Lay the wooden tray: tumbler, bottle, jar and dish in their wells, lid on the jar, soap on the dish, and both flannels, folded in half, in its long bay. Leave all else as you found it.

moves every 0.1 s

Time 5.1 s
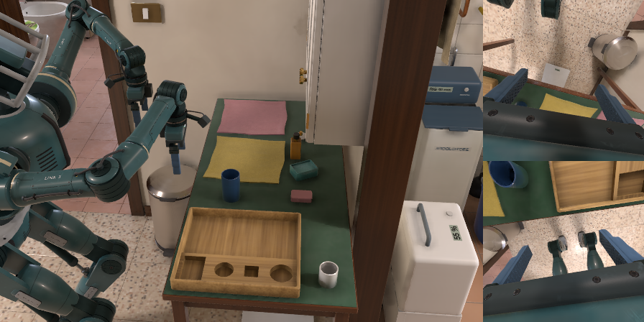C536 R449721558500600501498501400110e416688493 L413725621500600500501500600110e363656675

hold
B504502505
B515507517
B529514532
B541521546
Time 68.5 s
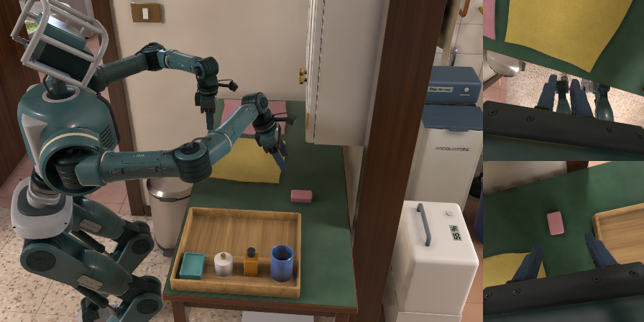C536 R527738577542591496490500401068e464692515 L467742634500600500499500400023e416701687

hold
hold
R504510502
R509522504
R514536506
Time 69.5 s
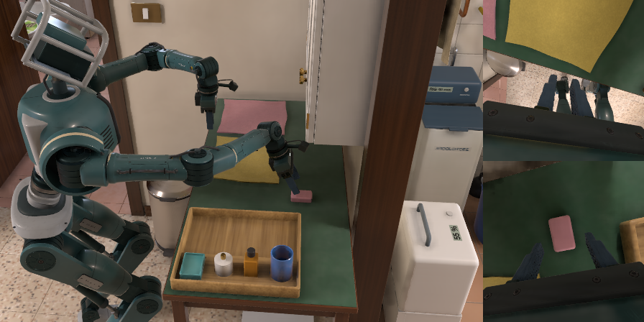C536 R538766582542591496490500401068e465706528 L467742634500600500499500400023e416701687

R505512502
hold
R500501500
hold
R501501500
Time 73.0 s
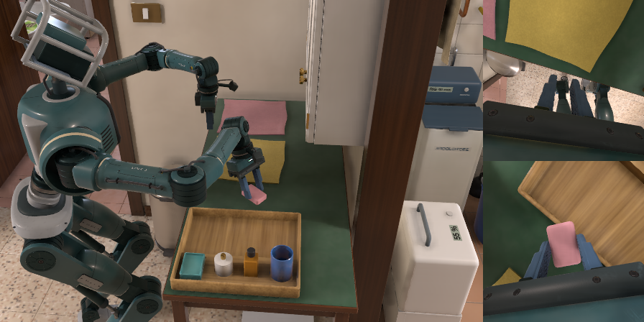C536 R500754557523595478428502431043e462700501 L467742634500600500499500400023e416701687

R451496455499521502500
R452498453499521502500
R453500452498522502500
R456502451497522501500
R457504450497522501500
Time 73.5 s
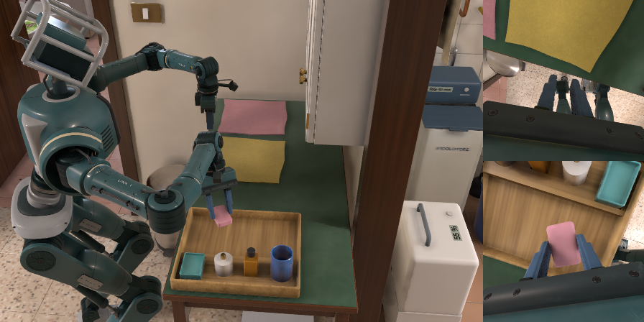C536 R477754532511594469407499463043e451701479 L467742634500600500499500400023e416701687

R459506448497523500500
R462508447496524500500
R469510449495524500500
R476512454495522499500
R484513466496517499500
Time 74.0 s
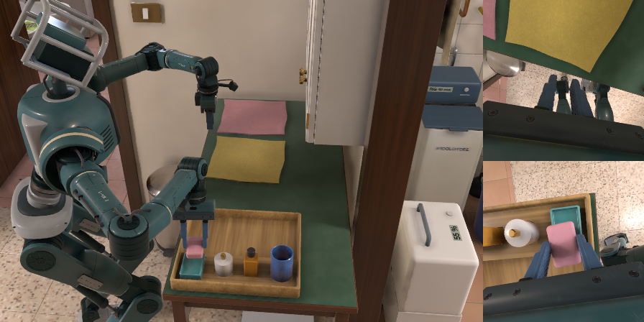C536 R461759506498592460400500503043e432703460 L467742634500600500499500400023e416701687

R490512478497511500500
R496507490498505500500
R499503497
hold
hold
hold
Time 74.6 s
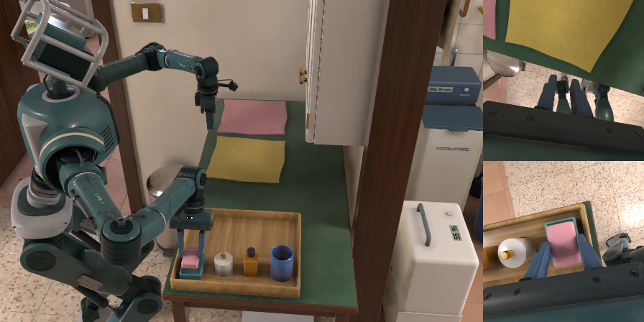C536 R459762502496591458401500510043e428703458 L467742634500600500499500400023e416701687

R501502499
R502504498499501500500
R501505498
R500505499
R500505500
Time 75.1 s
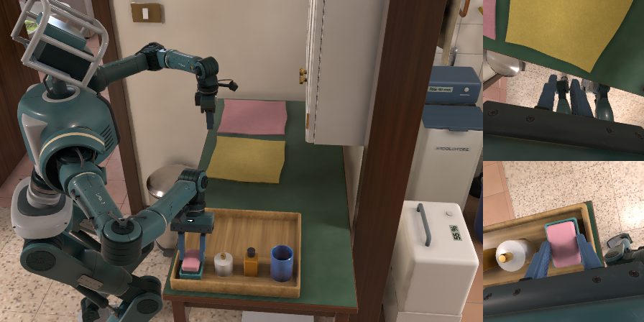C536 R459764501495590458401500511043e428704458 L467742634500600500499500400023e416701687

R500506500
R500506500500500500514
R500504500500500500509
hold
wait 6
R500499500
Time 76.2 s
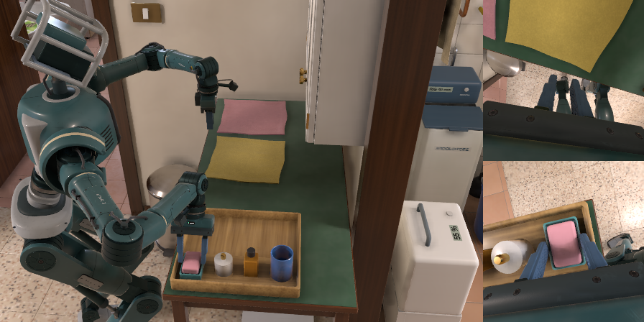C536 R459766501495590458401500511052e429704458 L467742634500600500499500400023e416701687

hold
hold
R500490501
R501480505501500500500 L501501501500499500513
R505480517503500500500 L504503503501495500500
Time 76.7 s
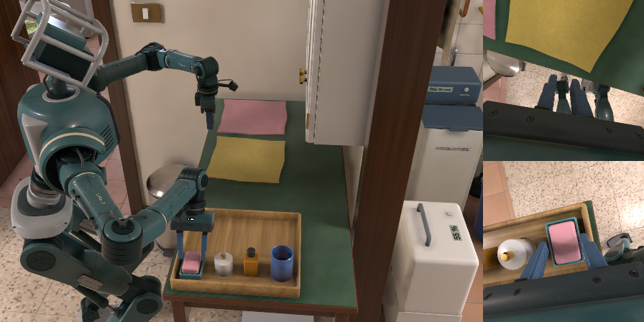C536 R460762502495591458401500511052e429703458 L468742634500600500499500400025e416701687

R510488529504500499500e522495514 L509507506501490500500
R516497543506500499500 L514511510502484499500
R519504554509500499484 L517514513503480499500
R520507560510500499500 L519515514503478499500
R521507561510501498500 L520515515503477498500
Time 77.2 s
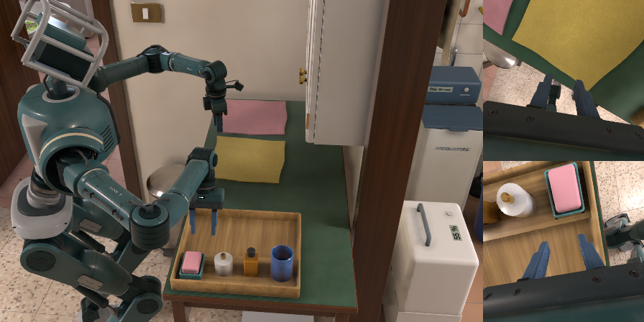C536 R467760526496595470401500511042e444703471 L475748640500600504529504404036e418703685

R522508562511501498500 L520515515503477498500
R522508563511500498500 L520515515503477498500
R522507562511500498500 L520515514503477497500
R522507562511500498500 L520516515503477497500
R522507562511501498500e518504542 L520516515503477497500
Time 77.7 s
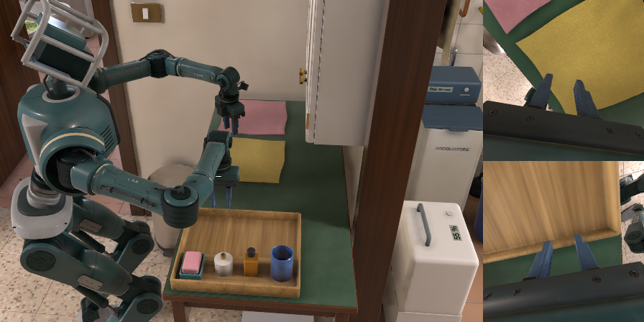C536 R478763559498599489401500512036e458708493 L485756648501599510566507425036e421705681

R522507563511501498500e515505543 L520515515503477496500
R522507563511500498500 L520515514503477496500
R522507562511500498500 L520515514503477496500
R523507562511501497500 L520515514503478496500
R522506561511501497500 L520515515503478495500
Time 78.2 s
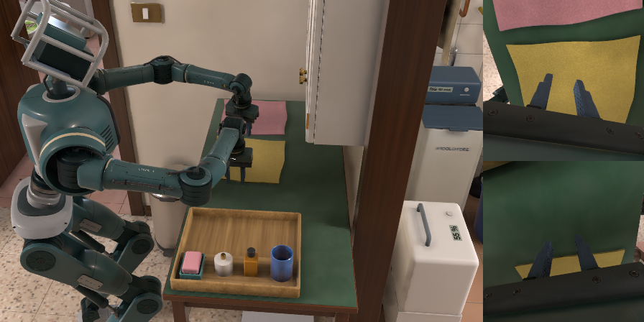C536 R489767593501600508401500513036e464711517 L496764656502599516592505460036e425708675

R520507556510500498500 L518516514503480495500
R518510548509500498500 L515517511503483496500
R513514532506500498500 L511518507502488497500
R507517516 L506518503501494498500
R503512505502500499500 L502512502500498499500
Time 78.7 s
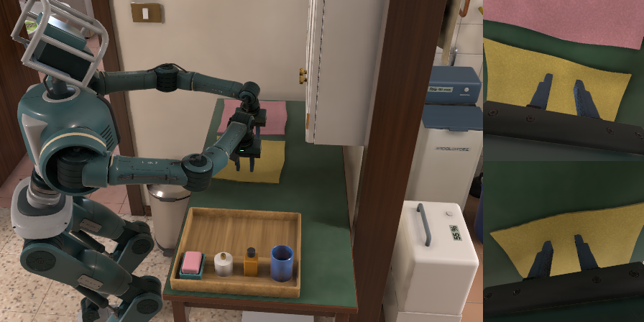C536 R496773614502598520401500514036e463716535 L503773661503598521599500486036e428712667

hold
R501500499
hold
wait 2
L500499499
hold
